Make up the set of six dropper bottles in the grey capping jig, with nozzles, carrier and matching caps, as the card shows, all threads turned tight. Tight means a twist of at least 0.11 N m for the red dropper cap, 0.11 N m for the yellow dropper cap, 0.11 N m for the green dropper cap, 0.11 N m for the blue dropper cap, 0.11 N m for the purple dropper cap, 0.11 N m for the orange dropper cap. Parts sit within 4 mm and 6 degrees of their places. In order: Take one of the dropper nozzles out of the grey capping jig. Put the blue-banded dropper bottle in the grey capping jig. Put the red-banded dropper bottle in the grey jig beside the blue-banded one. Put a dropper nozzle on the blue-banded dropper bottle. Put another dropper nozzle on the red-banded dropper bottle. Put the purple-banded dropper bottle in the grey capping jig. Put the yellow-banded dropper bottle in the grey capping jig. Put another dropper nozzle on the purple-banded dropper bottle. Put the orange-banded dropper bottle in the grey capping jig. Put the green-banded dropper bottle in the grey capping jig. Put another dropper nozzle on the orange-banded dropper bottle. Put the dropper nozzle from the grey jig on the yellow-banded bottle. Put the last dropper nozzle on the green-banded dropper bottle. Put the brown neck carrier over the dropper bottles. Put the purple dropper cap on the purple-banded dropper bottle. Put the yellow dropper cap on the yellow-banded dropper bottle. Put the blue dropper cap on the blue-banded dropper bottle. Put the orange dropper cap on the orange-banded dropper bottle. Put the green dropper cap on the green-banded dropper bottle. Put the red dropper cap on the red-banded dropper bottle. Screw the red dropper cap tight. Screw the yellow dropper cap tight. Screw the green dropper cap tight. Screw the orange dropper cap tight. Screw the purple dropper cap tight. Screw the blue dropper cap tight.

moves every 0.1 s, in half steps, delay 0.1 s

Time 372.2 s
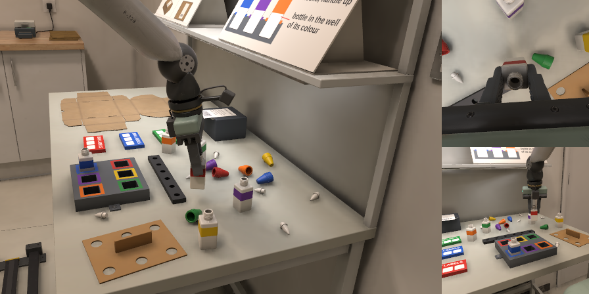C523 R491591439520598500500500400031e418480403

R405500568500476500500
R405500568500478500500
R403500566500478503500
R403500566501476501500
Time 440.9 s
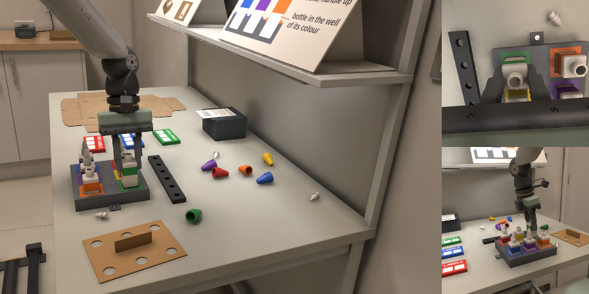C523 R454596444508598481408500461031e403476410

R500510500
R500510500
R500512500
R500512500
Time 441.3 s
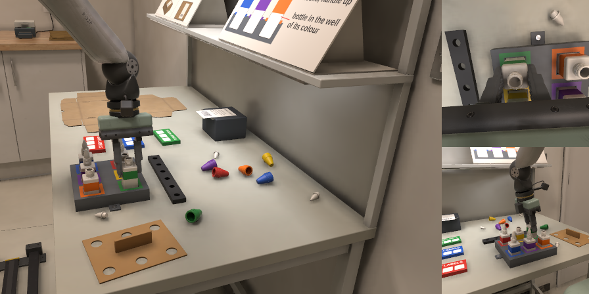C523 R454598444508598481408500461031e404476412

R500510500
R500510500
R500510500
R500508500
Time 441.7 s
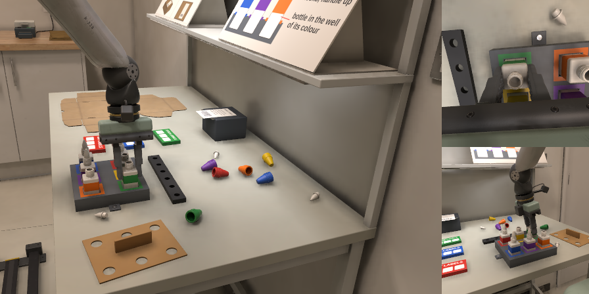C523 R454601444508598481408500461031e405477413

hold
hold
R500500500500500500512
hold
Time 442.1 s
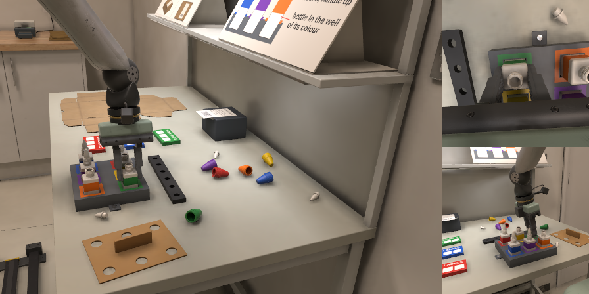C523 R454602444508598481408500461031e406477413

hold
hold
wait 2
R500490500
R500478503500498500500
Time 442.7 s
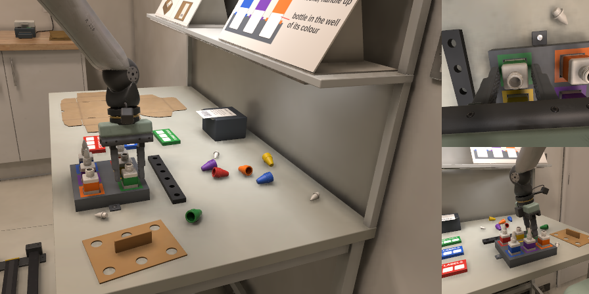C523 R454602444508598481408500461043e406477413

R502466511500488503500
R506456522501474504500
R514456536501454507500
R523466552500436508489
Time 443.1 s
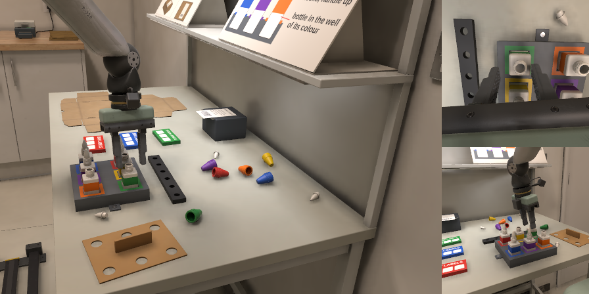C523 R455595447508598482413499452043e403476410

R535484563502424509500
R546498566505418512500
R558510566507416510500
R563518567508414506500e569532510
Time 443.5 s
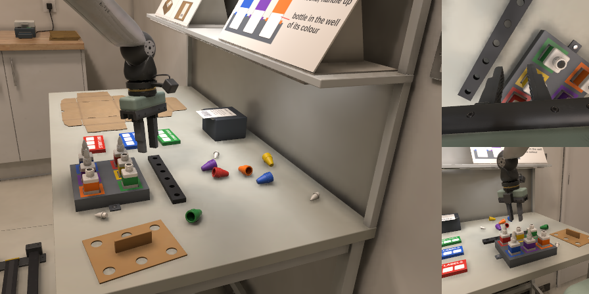C523 R464590462509599490460495409032e409478412

R563518564510414505500
R565518565508416503500
R563520567510416499500
R565520565510414496500
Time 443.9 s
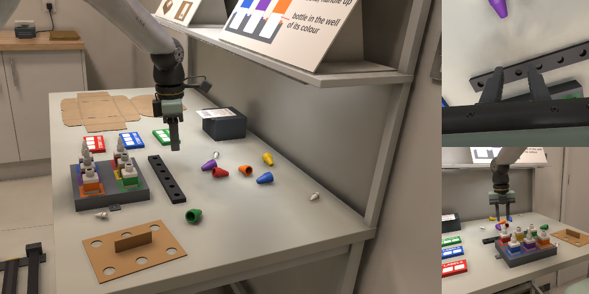C523 R478594477508600502524500403032e424487415

R565518563510414493500
R562518562512416492500
R559518562513418491500
R558520558513422488500
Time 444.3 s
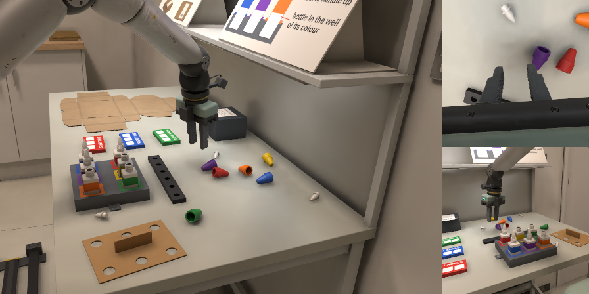C523 R492598491506599515579504438032e440499416

R547522549512434486500
R535524538509450489500
R520522525506470495500
R511516512503486497500
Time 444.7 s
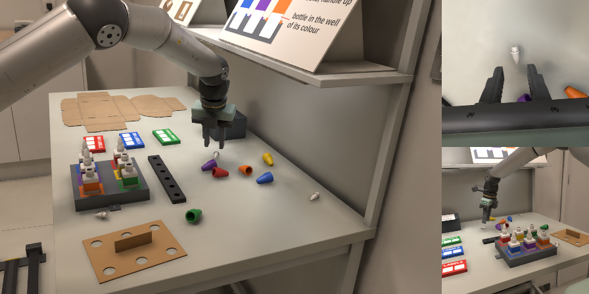C523 R502603501504597525598501480032e451513417

R504508504
hold
hold
hold
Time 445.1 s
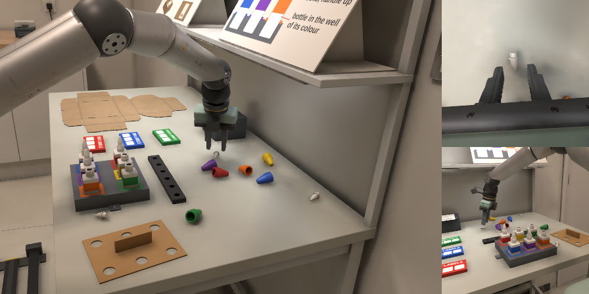C523 R503605502504596526599500483032e453516417

hold
R499508501
R500518503
R500528506
R500530506501502499497e508516503
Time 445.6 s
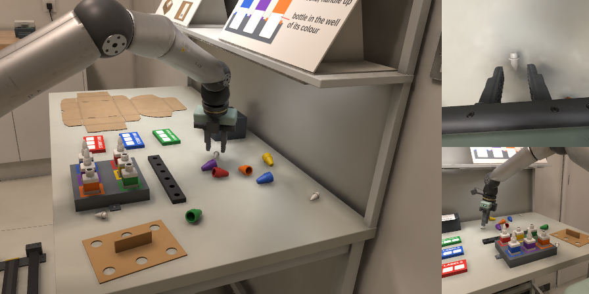C523 R503607502504596526599500483032e453516418

R500524503501502499496
R501514501500500500500
R500506503500500500497
R500502500500500500500
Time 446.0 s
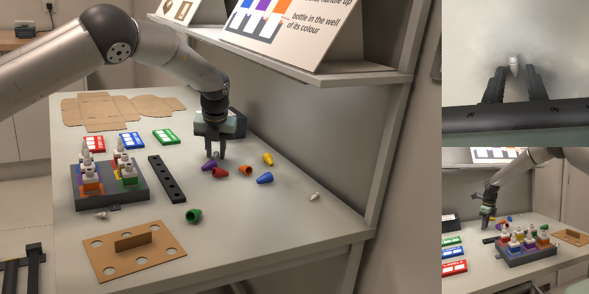C523 R503612503505596527598500482028e454519418

R499500499500500500497
R500500500
R500500500500500500497
hold
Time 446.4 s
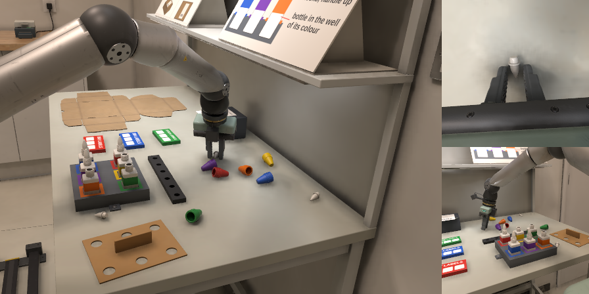C523 R503612503505596527598500482022e454519418

R500500500500500500497
hold
R500500500500500500497
hold
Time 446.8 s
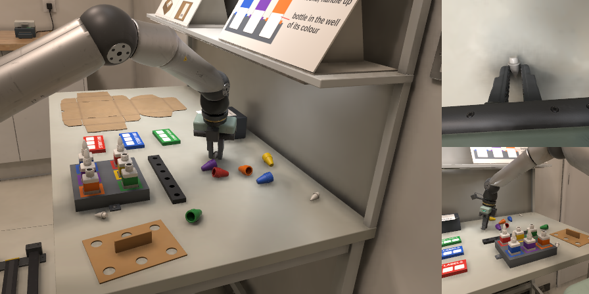C523 R503612503505596527598500482016e454519418

R500500500500500500497
hold
hold
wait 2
R500492500500500500494
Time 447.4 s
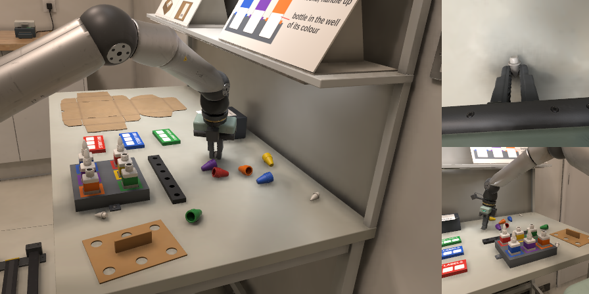C523 R503612503505596527598500482011e454519418

R497482497501502501494
R488464489507512507495
R477450478512524513500
R461436460520538525500
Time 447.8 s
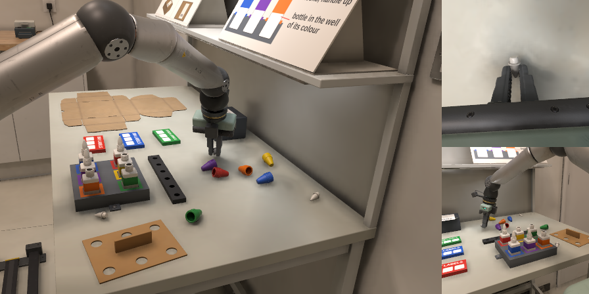C523 R501608502504596529598503478011e453516416

R446428449525550537500
R438424440528556545500
R432426437527558554500
R432438434526558558500
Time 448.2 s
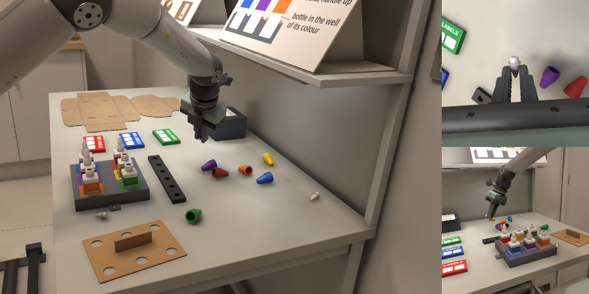C523 R490593492494589545580532448011e448502397

R431454433524556562500e476478387
R430472434522554566500e486498386
R431486433521550570500e488512389
R431494433519546575500
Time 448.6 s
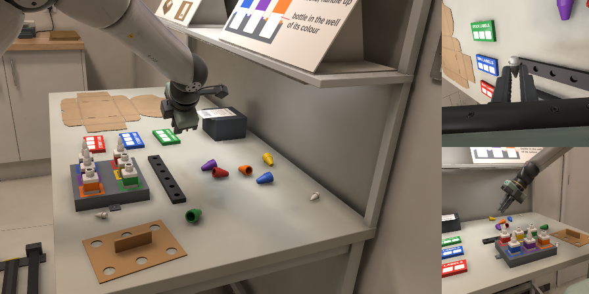C523 R475582477481573566528568432011e442495372

R431498433516542577500
R428498433516536580500
R428498433514532581500
R430498431512526584500
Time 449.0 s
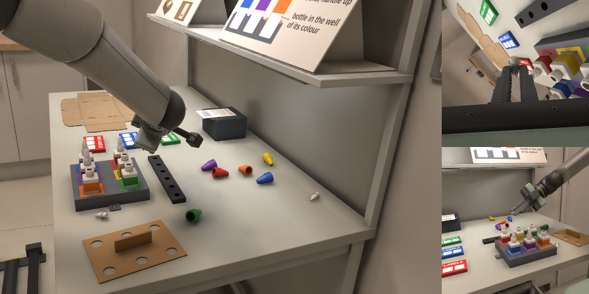C523 R459582462470549582463573443011e439501350

R431498433510522585500
R432500434507516585500
R435500437506510581500
R447506448507504567500e495536459
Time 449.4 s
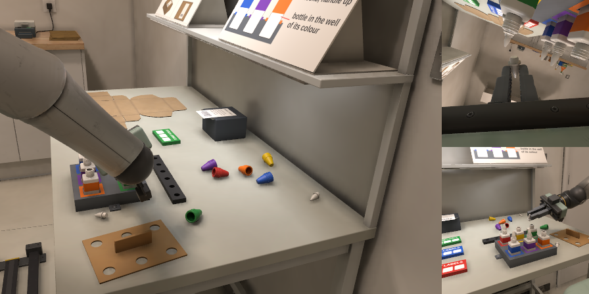C523 R444581447463521591417536458011e435509334

R461510460505502550500e501536469
R477512478501500531500e505524482
R489512491501498513500
R496508498500498503500
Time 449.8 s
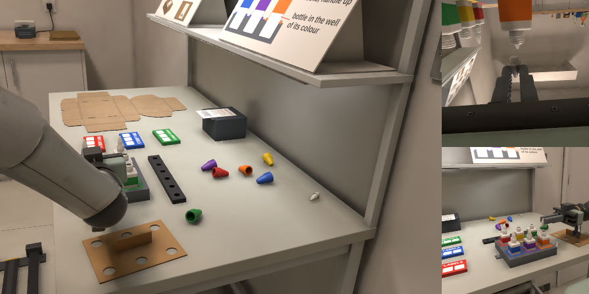C523 R435583438461502592408501461011e434515326

R499502499
hold
hold
hold
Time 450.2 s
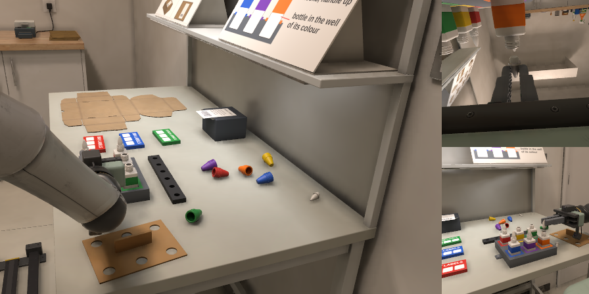C523 R435584437461502592408500461011e435516326

R500504500
R500508500
R501510501
R501510501
R500512500
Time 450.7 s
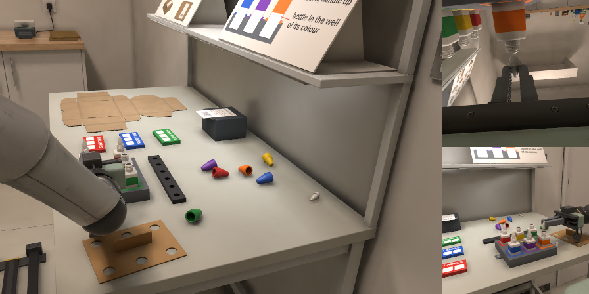C523 R435585437461502592408500461011e436518326

R500512500
R500510500
R500512500
R500514500
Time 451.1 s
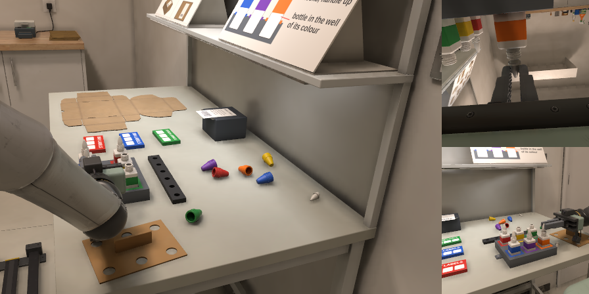C523 R434587437461501592408500461011e437520326

R501518499
R500518500
R500500500500500500500
R503500500496500498500
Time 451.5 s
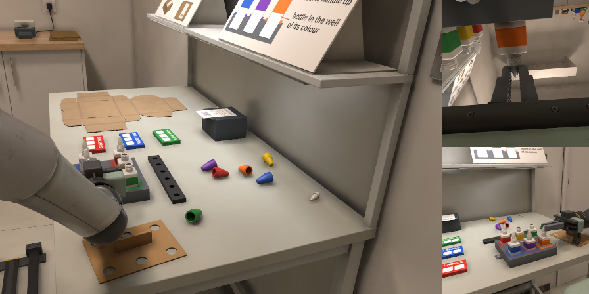C523 R434589437461500592408500461011e438522325

hold
hold
hold
hold
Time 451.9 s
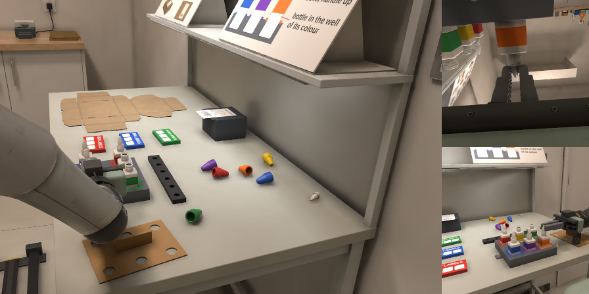C523 R435589437461501592408500460011e438521326

R500500500500500500515
hold
hold
hold
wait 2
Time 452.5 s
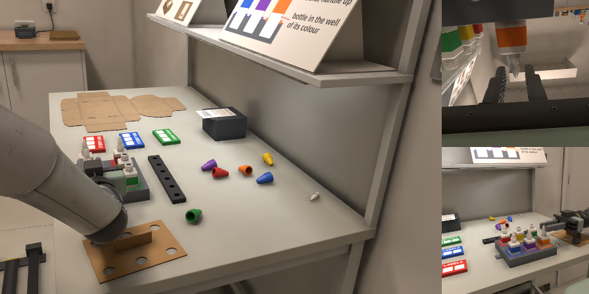C523 R435589437461501592408500461026e438521326

R500492500499500499500
R500484497496500496500
R503484494488500487500
R508486490480498475500
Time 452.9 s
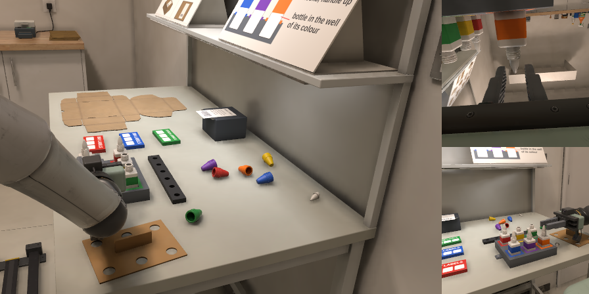C523 R435587437461505592408502460026e436518327

R511498485471496462500
R512512481461492451500
R514520479456488448500
R515524478452484447500
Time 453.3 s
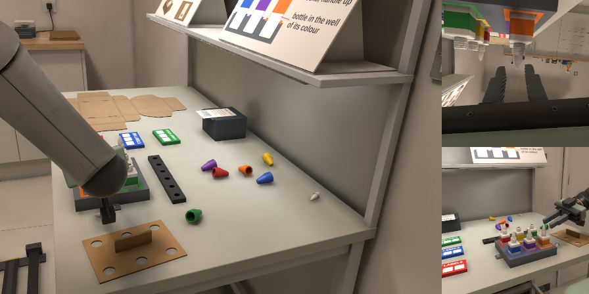C523 R437587433464540584414520453026e424497337

R515524475450480448500
R515524475450476451500e433432607
R517524477450472454500e440448606
R518524475447470456500e444460605
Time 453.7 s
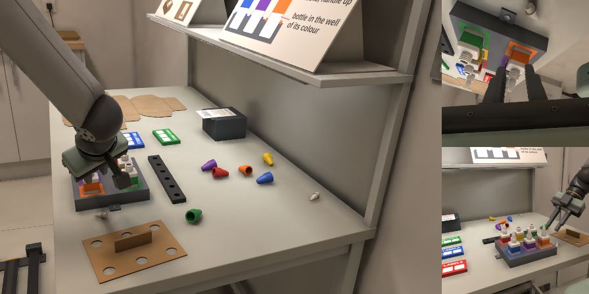C523 R441593428476580556434528431026e409477360

R515524475445468461500e456472591
R515522475445468466500e474486572
R514524479455472474500
R511526485464480481500
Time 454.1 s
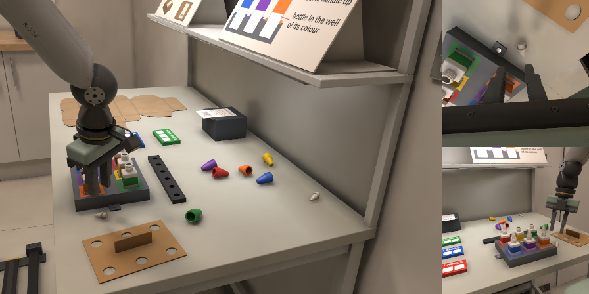C523 R444598423493599515460511409026e400471380

R506524489476488489500
R503518497489494494500
hold
R500504500
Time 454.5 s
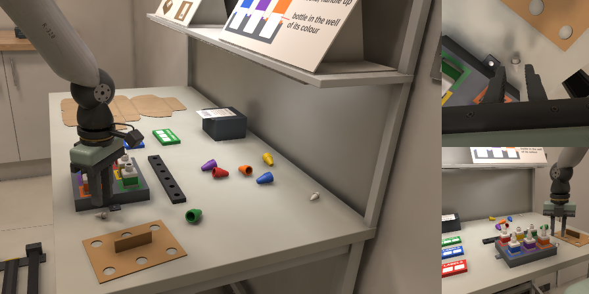C523 R446602421500600500468500405026e403472384

hold
hold
hold
R499512499
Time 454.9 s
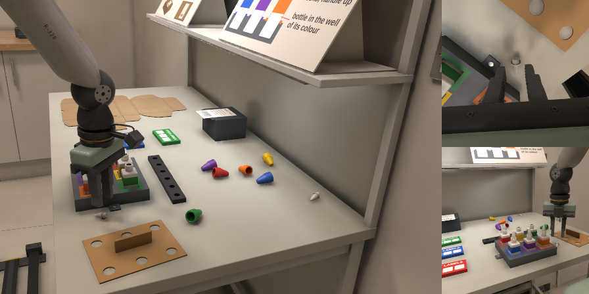C523 R446603421500600500468500405026e404472384

R499526499500502500500
R499538499
R497542500
R500534500
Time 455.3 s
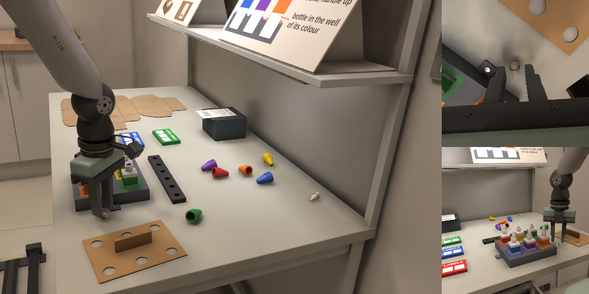C523 R445609421500600500467500406026e410474385

R500520500
R500508500
R500502500500502500497
R500500500500500500496
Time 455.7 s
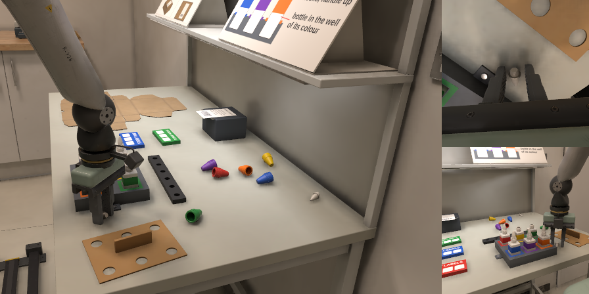C523 R445613421500600500467500406026e415476386

R500500500500500500497
hold
R500500500500500500497
hold
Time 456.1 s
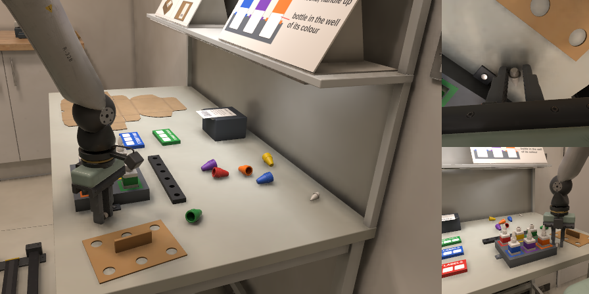C523 R445613421500600500466500406017e415476386

R500500500500500500497
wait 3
R500494500500500500492
R503486500500502500492
R515482505500508500492
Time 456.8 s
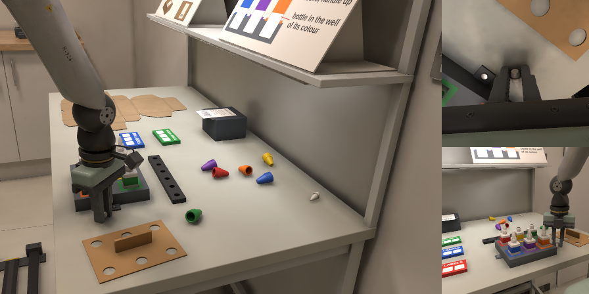C523 R445613421500600500467500406015e414476386

R532480509500514500500
R550486511500522500500
R563492513500530500500e536516497
R563502516500530500500
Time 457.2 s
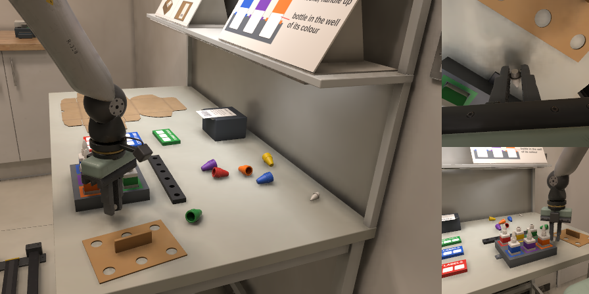C523 R452609422500600500456500410015e415476385

R552510512500524500500
R531512507499514499500
R514510504499506499500
R503512503501502499500
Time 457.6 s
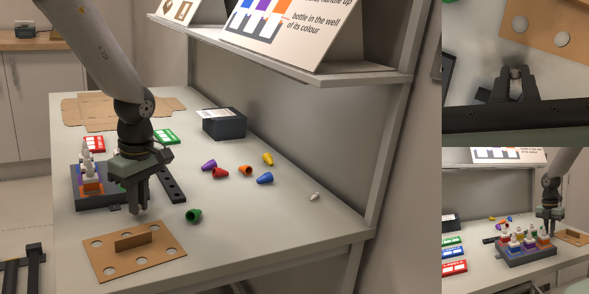C523 R463610425499600500441499419015e423480386

R500516500
R499510499500500500500
hold
hold
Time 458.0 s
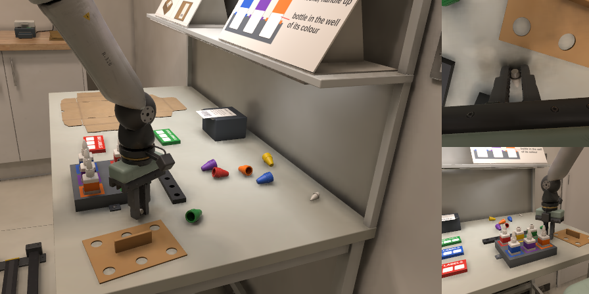C523 R464613425500600500440500420015e425481387

R500500500500500500511
hold
hold
hold
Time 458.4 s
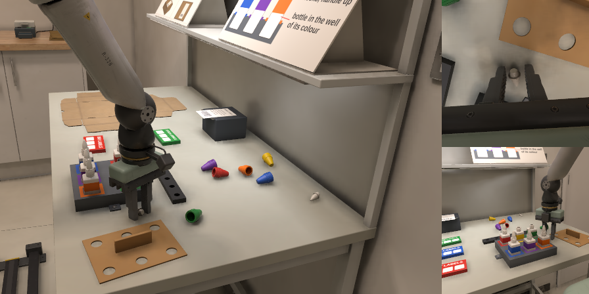C523 R464613425500600500440500420026e425481387

hold
hold
R500490500499500499500
R497478503496500496500
